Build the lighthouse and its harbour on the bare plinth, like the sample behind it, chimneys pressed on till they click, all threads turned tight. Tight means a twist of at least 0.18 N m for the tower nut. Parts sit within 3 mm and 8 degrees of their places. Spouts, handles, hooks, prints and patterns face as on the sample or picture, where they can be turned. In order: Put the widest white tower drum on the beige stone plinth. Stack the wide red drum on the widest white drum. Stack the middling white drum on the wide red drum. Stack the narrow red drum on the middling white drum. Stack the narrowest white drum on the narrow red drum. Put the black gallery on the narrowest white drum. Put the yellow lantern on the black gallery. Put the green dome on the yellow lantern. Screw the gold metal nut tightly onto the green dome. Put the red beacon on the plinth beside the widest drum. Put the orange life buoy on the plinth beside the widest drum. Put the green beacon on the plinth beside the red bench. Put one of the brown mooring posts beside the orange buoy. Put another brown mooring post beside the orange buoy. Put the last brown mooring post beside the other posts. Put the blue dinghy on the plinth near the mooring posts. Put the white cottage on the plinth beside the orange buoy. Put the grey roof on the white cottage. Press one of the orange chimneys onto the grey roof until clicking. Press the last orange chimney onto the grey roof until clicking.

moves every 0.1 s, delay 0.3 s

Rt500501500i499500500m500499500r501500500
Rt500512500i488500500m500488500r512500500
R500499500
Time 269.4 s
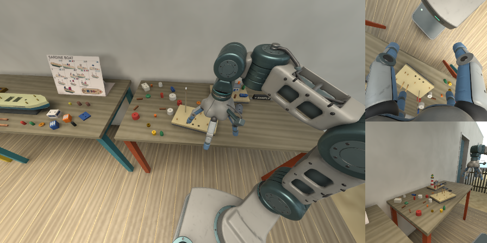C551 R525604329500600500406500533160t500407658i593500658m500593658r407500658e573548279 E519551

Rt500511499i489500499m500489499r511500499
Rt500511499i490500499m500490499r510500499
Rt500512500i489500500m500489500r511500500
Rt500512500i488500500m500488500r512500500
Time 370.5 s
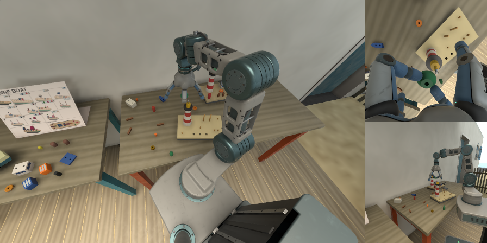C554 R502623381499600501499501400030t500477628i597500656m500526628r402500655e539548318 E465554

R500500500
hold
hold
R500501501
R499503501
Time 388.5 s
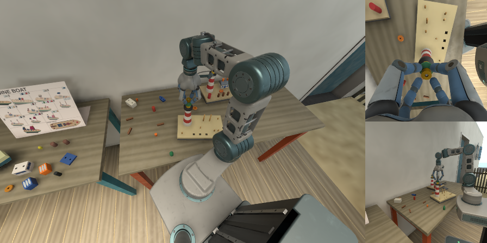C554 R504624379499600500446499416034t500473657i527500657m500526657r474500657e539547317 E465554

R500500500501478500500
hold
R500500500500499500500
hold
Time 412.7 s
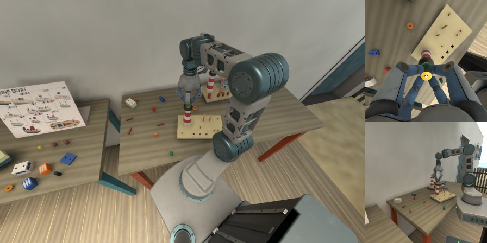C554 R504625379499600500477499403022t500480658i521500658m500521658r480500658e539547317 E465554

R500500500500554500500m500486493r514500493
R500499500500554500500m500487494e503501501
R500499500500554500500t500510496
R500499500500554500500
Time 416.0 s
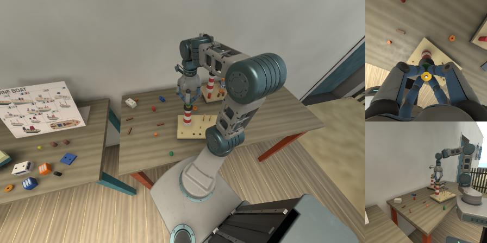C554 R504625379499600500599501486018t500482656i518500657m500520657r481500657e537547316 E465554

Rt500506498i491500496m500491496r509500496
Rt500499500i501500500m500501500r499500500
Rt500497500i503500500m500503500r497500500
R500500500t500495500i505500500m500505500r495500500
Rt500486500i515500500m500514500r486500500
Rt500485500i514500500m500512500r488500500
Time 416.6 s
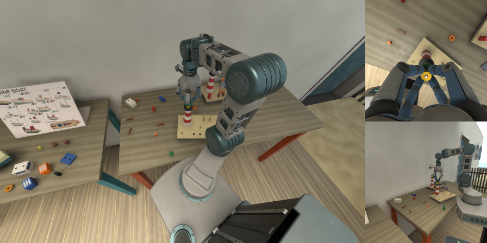C554 R504625379499600500599501486021t500481657i519500657m500521657r479500657e537547316 E465554

Rt500491500i509500500m500508500
Rr497500500
hold
R500498500
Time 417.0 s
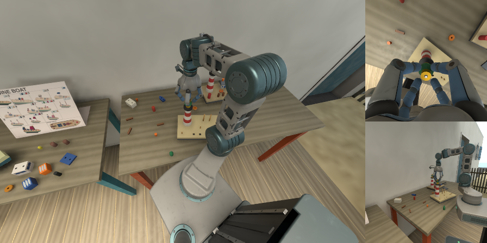C554 R504625379499600500599501485044t500468657i531500658m500531657r469500657e537547316 E465554

R500487500
R498476501500499500500
R489472505500492500500
R479478511500484500500
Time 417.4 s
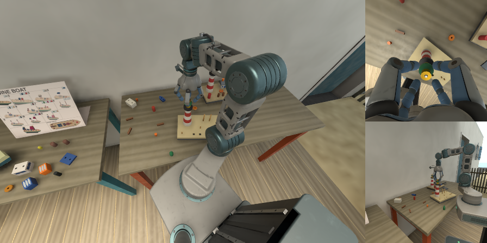C554 R504624379499600500599501485050t500465657i534500658m500534657r466500657e537547316 E465554

R470499517500477499500
R465521521500472499500
R463534522500470500500
R463538521500470500500
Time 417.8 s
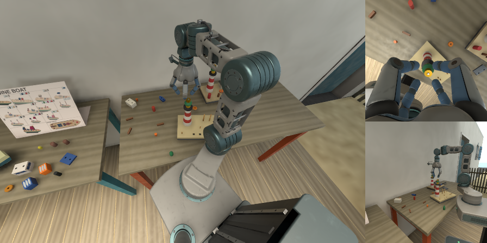C554 R498614382499600500600501501050t500465657i534500658m500534657r466500657e534547318 E465554

R462539521500470500500
R461539521501470500500e471514533
R462539522501470501500
R463539521501470501500
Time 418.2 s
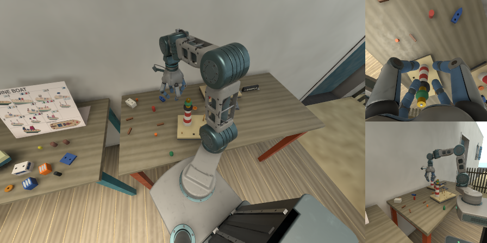C554 R482628391500600499589500545050t500465657i534500658m500534657r466500657e523549332 E465554

R462540522501470501500
R462539521501470501500
R465537521501470501500
R466536520501472500500
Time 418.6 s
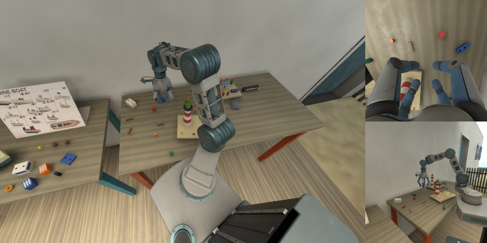C554 R464648402500600499556501583050t500465657i534500658m500534657r466500657e505558349 E465554

R469534518501475500500
R474530515501479501500
R482524511501485501500
R489519507501491500500
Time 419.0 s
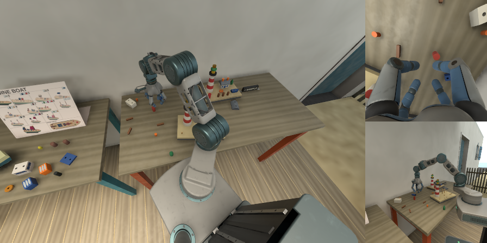C554 R450661409501600499522501598050t500465657i534500658m500534657r466500657e494566358 E465554

R494511503501496500500
hold
hold
hold
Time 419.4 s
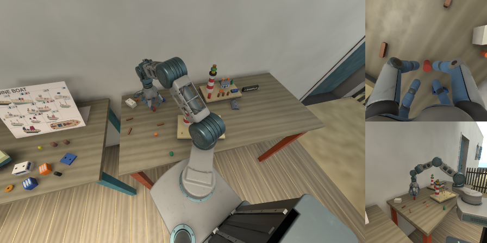C554 R443671414501600499502501600050t500465657i534500658m500534657r466500657e486575364 E465554

hold
R499508499500499501500t500504500i495500500m500496500r504500500
R499516498
R499518498500499500500t500504500i495500500m500496500r504500500
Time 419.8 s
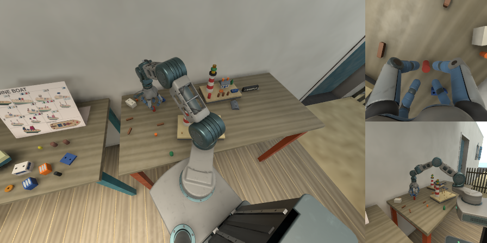C554 R443671414500600500502500600050t500465657i534500658m500534657r466500657e485575364 E465554

R500516499t500504500i495500500m500496500r504500500
R500512500t500504500i495500500m500496500r504500500
R500507500t500504500i495500500m500496500r504500500e501507501
R500503500t500504500i495500500m500496500r504500500
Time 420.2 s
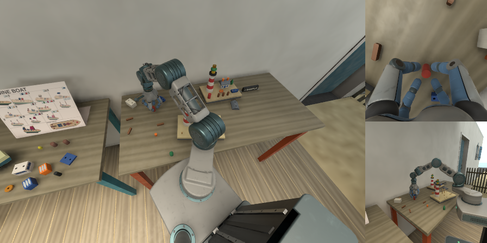C554 R443678413500600500500500600040t500470657i529500658m500530657r470500657e484578365 E465554

Rt500504500i495500500m500496500r504500500
Rt500504500i495500500m500496500r504500500
Rt500504500i495500500m500496500r504500500
Rt500504500i495500500m500496500r504500500
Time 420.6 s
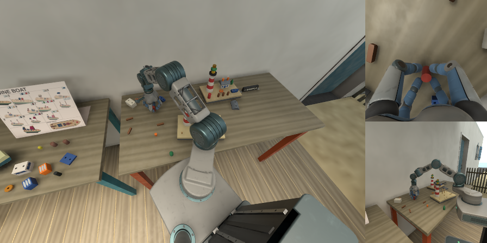C554 R443680413500600500500500600032t500475657i523500658m500525657r474500657e484580366 E465554

Rt500504500i495500500m500496500r504500500
Rt500504500i500500499m500496500r499500500
Rt500501500i497500499m500499500r501500500
Rt500504498i491500496m500494497r508500497
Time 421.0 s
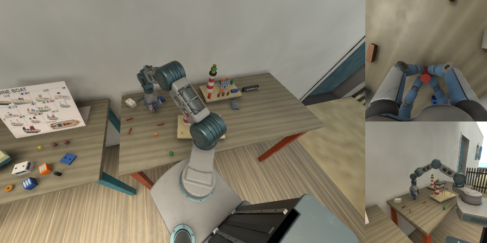C554 R443680413500600500500500600022t500480657i518500658m500521657r478500658e484580366 E465554

Rt500507496i486500494m500488494r514500494
Rt500509495i483500492m500485492r517500492
Rr516500492
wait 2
R504493492
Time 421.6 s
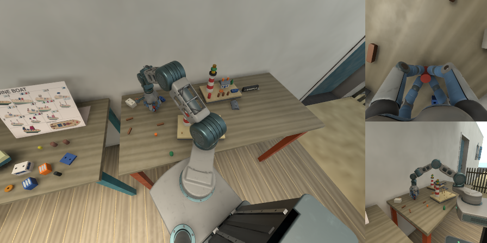C554 R443680413500600500500500600019t500481657i517500658m500519657r479500657e484580366 E465554

R509486482
R515484469
R520487458
R525488452
R529489450
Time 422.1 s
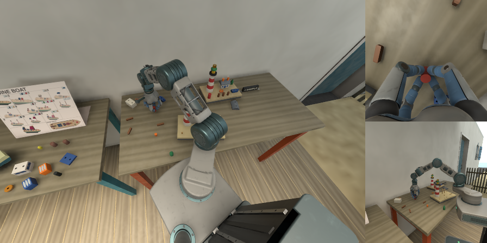C554 R445676408500600500500500600019t500481657i517500658m500519657r479500657e489573360 E465554

R534490452
R537490455
R541490458
R544490462
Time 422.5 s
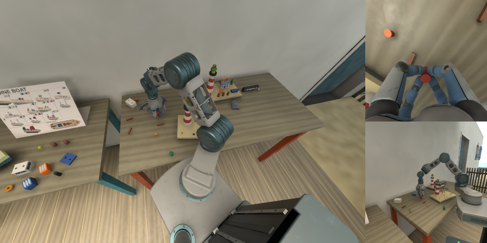C554 R455672390500600501500499600019t500481657i517500658m500519657r479500657e497563350 E465554

R546490466
R546491471
R542493476
R536496481
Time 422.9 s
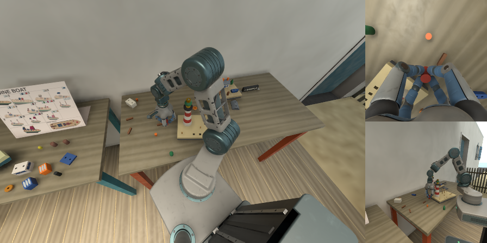C554 R472668371499600501500499600019t500481657i517500658m500519657r479500657e513554336 E465554

R527501486
R519504490
R509503495
hold
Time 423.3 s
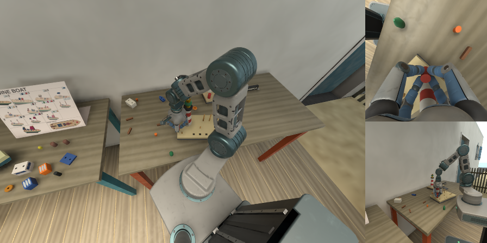C554 R492665360499600501500499600019t500481657i517500658m500519657r479500657e529549323 E465554

R500500500
hold
hold
R500501500
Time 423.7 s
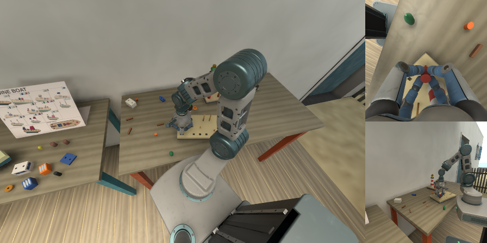C554 R495666357500600500500500600018t500481657i517500658m500519657r479500657e531548322 E465554

R499502500
R499504499
R499505500
R500505500
R500505500501500500500
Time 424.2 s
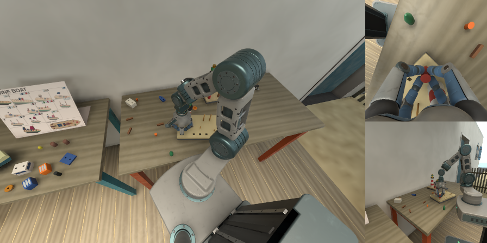C554 R495666357500600500500500600018t500481657i517500658m500519657r479500657e530548323 E465554

R500505500e499503501
R500505500e498503502
R500504500e498502503
R500505500e498503502
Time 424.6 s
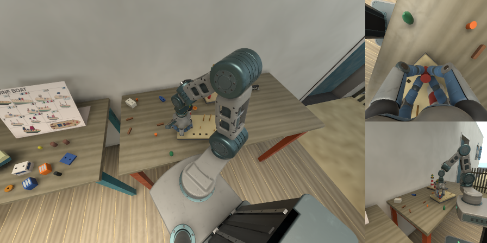C554 R495669357500600501500499600018t500481657i517500658m500519657r479500657e529549324 E465554

R500504500
R500502500
hold
hold
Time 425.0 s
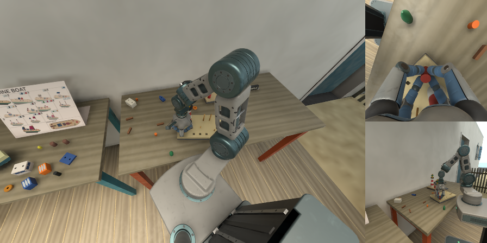C554 R495670357500600501500499600018t500481657i517500658m500519657r479500657e528549325 E465554

hold
Rt500504498i492500496m500493496r508500496
Rt500499500i499500500m500499500r501500500
Rt500498500i502500500m500502500r498500500
Rt500496500i504500500m500504500r496500500
Rt500490500i514500499m500510500r490500499
Rm500510500r490500499
Ri509500499m500507500r494500500
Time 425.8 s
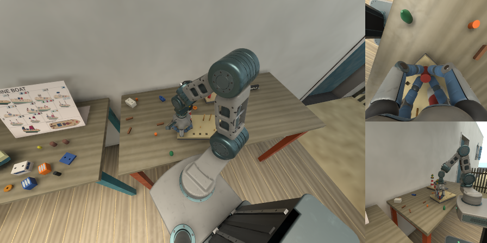C554 R495670357500600501500499600023t500479657i519500658m500521657r477500658e528549325 E465554

Ri503500500r499500500
R500493500
R499481500
R489476506
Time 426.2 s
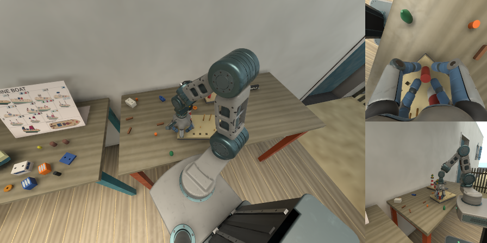C554 R495670357500600501500499600041t500470657i531500657m500530657r469500657e528549325 E465554

R473480517
R458488527
R451496532
R450501533e460514532
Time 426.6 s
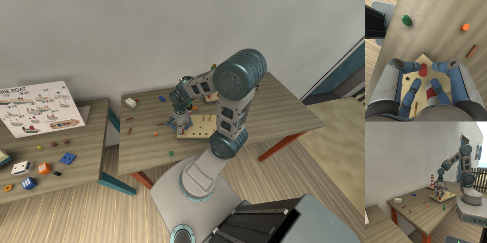C554 R491663360500600501500499600042t500470657i531500657m500531657r469500657e530548322 E465554

R451503535500500500500e462518531
R462505540e466518531
R478508548
R502510549
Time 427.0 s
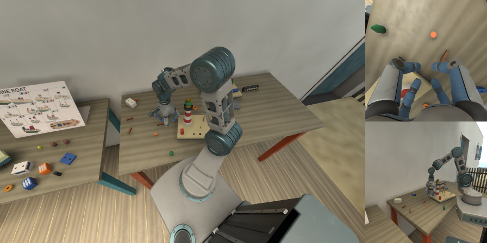C554 R471662373501600500500500600042t500470657i531500657m500531657r470500657e517553333 E465554

R529510542
R547510533
R554509527
R556509524
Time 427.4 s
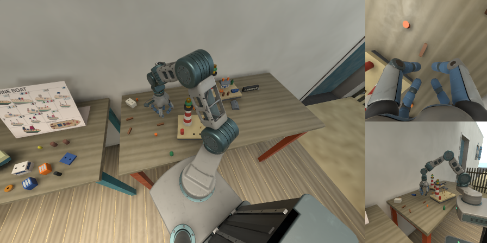C554 R466665393501600500500500600042t500470657i531500657m500531657r470500657e506560347 E465554

R556509523500500500500
R555509523e527508510
R553509523e527511510
R549509520
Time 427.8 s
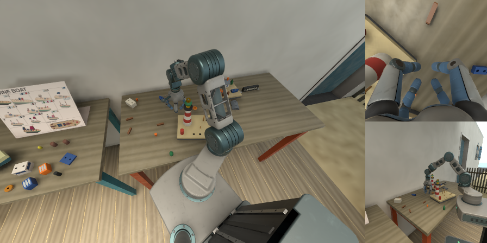C554 R489669404500600500500500600042t500470657i531500657m500531657r470500657e515562352 E465554

R542509517
R533509514
R524510510
R514508506
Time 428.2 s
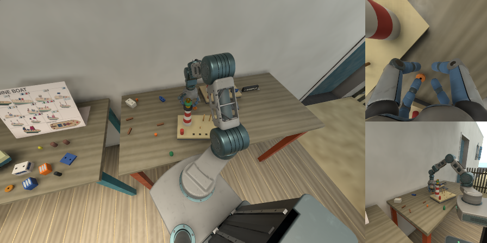C554 R511674414500600500500500600042t500470657i531500657m500531657r470500657e526566357 E465554

hold
R501500500
hold
hold
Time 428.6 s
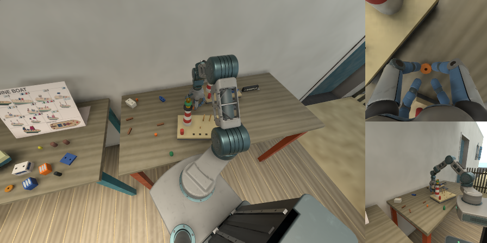C554 R520677417500600500500500600042t500470657i531500657m500531657r470500657e531570360 E465554

hold
R499507499
R499513499
R499516500
R500514500
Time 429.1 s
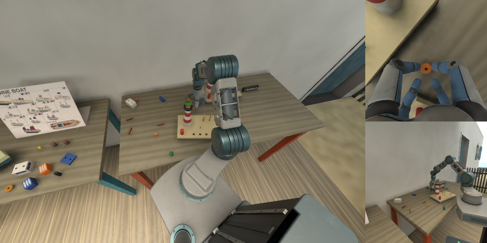C554 R520678418500600500500500600042t500470657i531500657m500531657r470500657e531569360 E465554

R500510500
R500507500
hold
Rt500500501
